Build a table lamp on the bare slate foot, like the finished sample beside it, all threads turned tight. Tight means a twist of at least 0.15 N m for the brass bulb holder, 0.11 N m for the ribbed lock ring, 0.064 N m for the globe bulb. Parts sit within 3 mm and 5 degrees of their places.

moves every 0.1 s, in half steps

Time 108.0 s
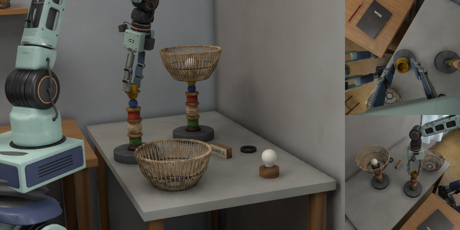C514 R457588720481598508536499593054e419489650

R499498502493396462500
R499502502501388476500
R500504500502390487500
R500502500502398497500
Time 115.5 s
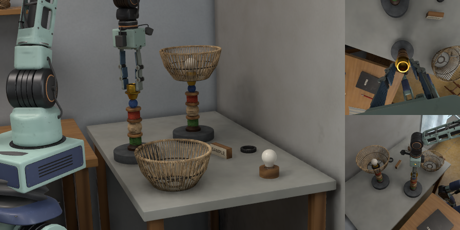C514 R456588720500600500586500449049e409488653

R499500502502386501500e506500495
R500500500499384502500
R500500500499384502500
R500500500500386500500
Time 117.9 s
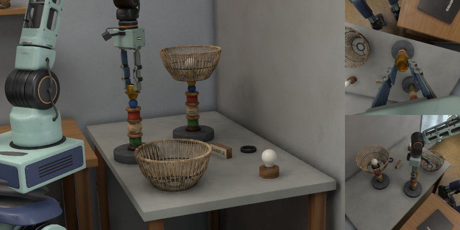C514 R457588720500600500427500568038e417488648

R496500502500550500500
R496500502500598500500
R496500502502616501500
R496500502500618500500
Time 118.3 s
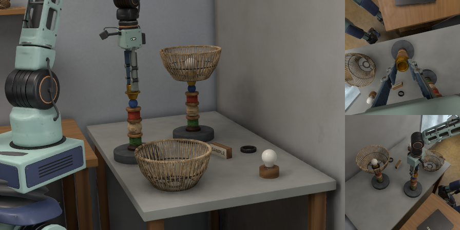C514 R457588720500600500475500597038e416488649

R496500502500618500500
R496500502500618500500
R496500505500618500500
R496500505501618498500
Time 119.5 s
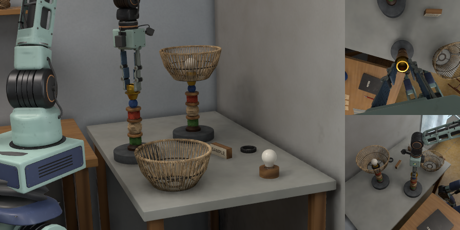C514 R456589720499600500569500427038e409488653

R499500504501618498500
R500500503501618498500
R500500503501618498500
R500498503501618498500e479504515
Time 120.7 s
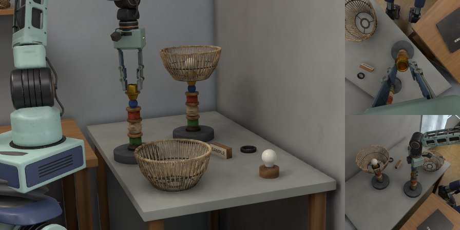C514 R456589720499600500402499520038e397492662

R500498500501566498500
R500498500500524497500
hold
hold
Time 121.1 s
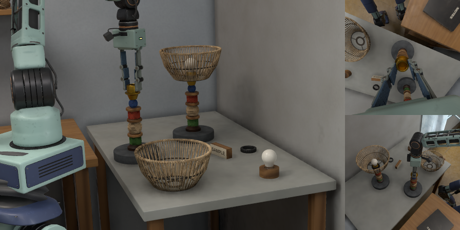C514 R457589720499600500418499557038e394493664

R500498500500500500511
hold
hold
hold
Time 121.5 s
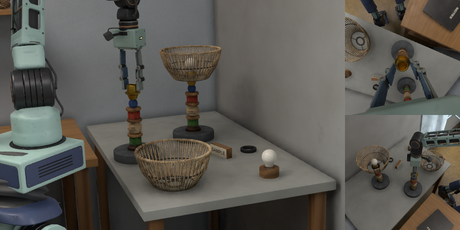C514 R457589720499600500418499557049e394493664

R500500500498490499500
R500500500498450499500
R500500500500408500500
R500500500499388502500
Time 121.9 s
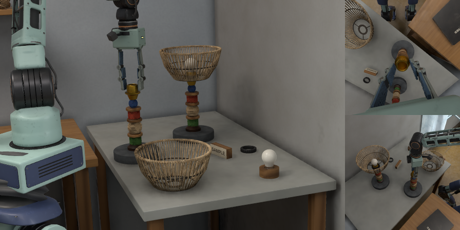C514 R457589720500600500403500524049e397492662

R500500500499386502500
R500502500499384502500
R498500499500386500500
R500500500500384500500
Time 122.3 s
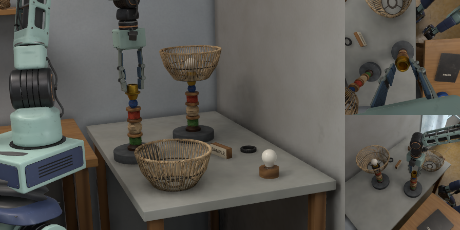C514 R456589720500600500419500442049e402490658

R500500500499384502500
R500500500499384502500
R500500500499384502500
R500500500499384502500
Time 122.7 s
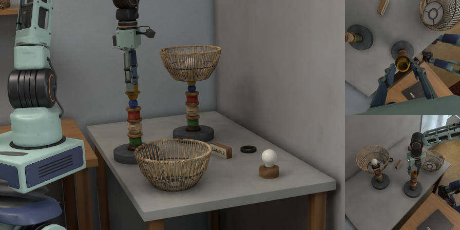C514 R456589720500600500494500400049e406489655

R499500502499386502500e509498494
R500500500499384502500
R500500500499384502500
R500500500502386501500
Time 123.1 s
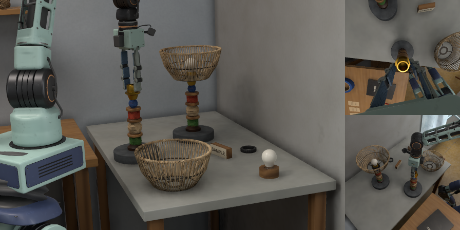C514 R456589720500600499572500431049e409488654

R500500500502384501500
R500500500500384500500
R500502500499384502500
R500500500499384502500
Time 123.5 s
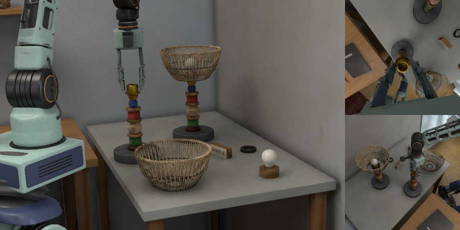C514 R456589720500600500599500511049e412488651

R500500500500384500500
R500500500500386500500e504498498
R500500500500386500500
R499500502500384500500
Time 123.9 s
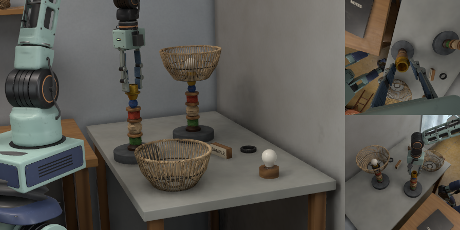C514 R456589720500600500555500583049e413488650

R500500500500384500500
R500500500499384502500
R500500500499384502500
R500500500500386500500
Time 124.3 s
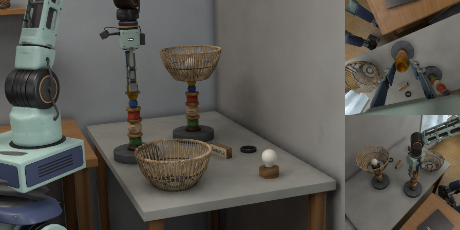C514 R456589720499600500471500596049e416488649

R500500500500394500483
R500500500500434500500
R500500500500476500500
hold
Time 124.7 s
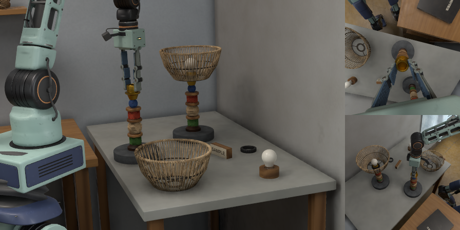C514 R457589720500600499427501569038e418488648

hold
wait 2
R498500503502500501490
hold
hold
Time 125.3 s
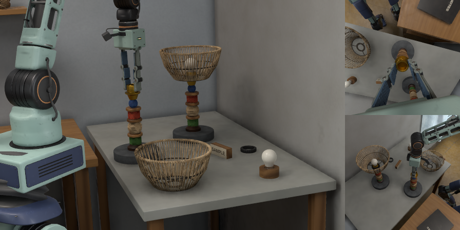C514 R457589720500600500427500568038e418488648

hold
hold
R498500503502550501500
R498500503500598500500
R498500503501616498500
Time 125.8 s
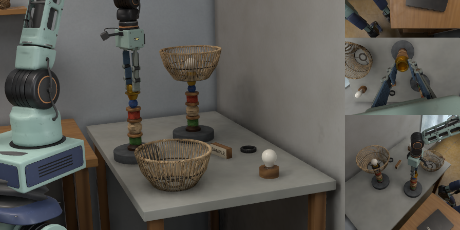C514 R457589720500600499455500589038e417488649

R498500503501618498500
R498500503501618498500e484502508
R498500503502618501500
R498500503503618500500
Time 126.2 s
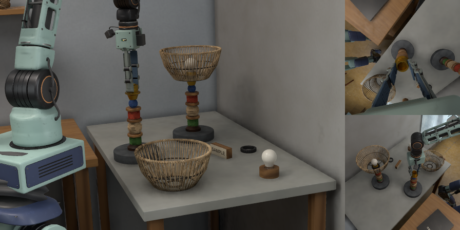C514 R457589720500600499539501592038e414488650

R498500503501618498500
R498500503501618498500
R498500503503616500500
R498500503503618500500
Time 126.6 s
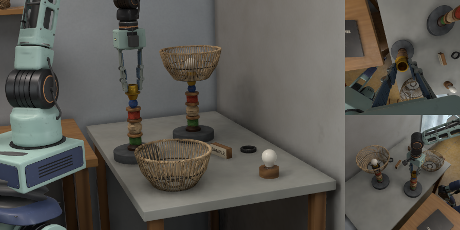C514 R457589719500600499596501529038e412488651

R498498503501620498500
R499498504501618498500
R499498504501618498500e482502511
R500498503501616498500
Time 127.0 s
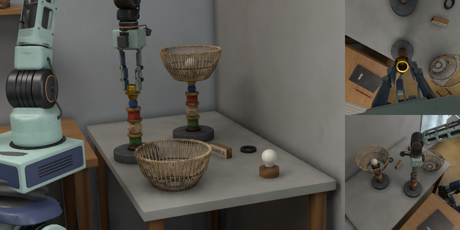C514 R457589720499600500589501454038e410488653

R500498503500618497500
R500498503500618497500
R500498503500616497500
R500498503500618497500
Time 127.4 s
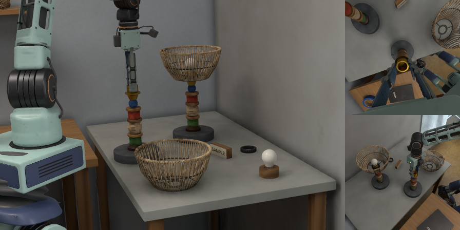C514 R456589720499600500511500401038e407489655

R500498503501616498500
R502498501501616498500
R502498501501616498500
R502498501501616498500e477506515
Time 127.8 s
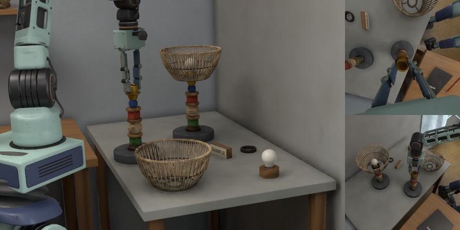C514 R456589720499600500431499428038e404490657

R500498500501616498500
R500498500500614497500
R500498500500616497500
R500498500500616497500
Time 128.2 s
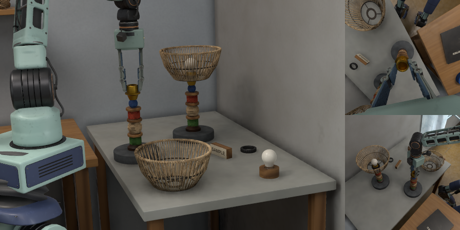C514 R456589720499600500400499507038e398492661

R500498500500606497500
R500496500500568497500
R500496500500524497500
hold
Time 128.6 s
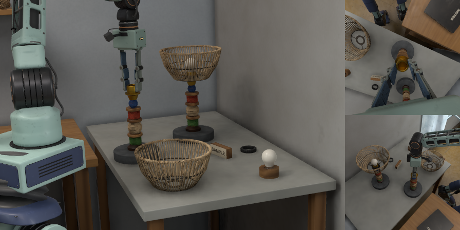C514 R457589720499600500417500556038e395493663

hold
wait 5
R500496500500500500511
hold
hold
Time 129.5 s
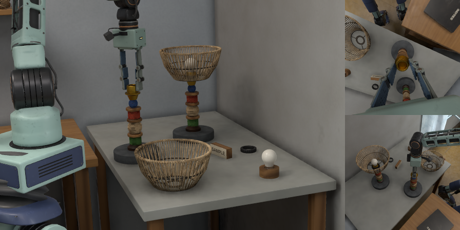C514 R457589720499600500417499556049e395493663

hold
R500500500500476500500
R500500500500432500500
R500500500500404500500
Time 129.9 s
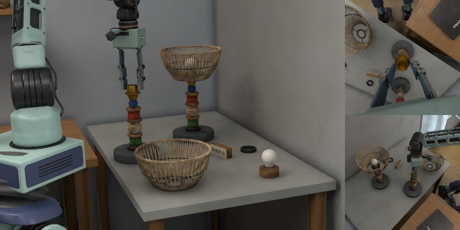C514 R457589720500600500406500535049e397492662

R498500499500394500500
R498500499499394502500
R500500500499392502500
R502502501500392500500
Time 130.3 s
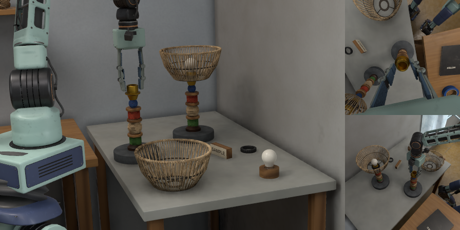C514 R456589720500600500410500456049e402490658

R500500500500394500500e512496491
R498500499499418502483
R500500500500460500500
R503500500500490500500
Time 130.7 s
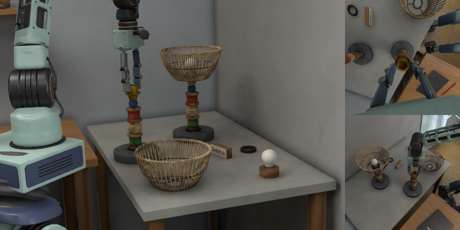C514 R457589720500600500449500414049e404489656

R500500500
hold
hold
hold
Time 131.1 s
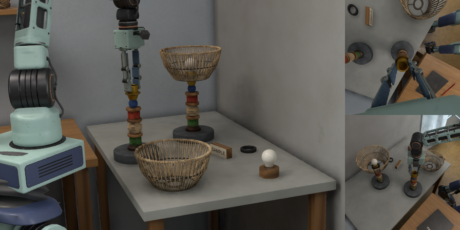C514 R456589720500600500449500414038e404489657

hold
hold
R500500500500500500490
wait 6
R502502501
hold
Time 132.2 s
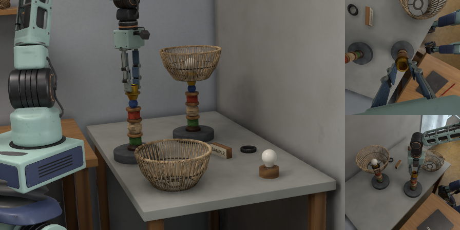C514 R456589720500600500449500414038e404489657

hold
R500504500501536498500
R500504500501570498500
R500504500501580498500
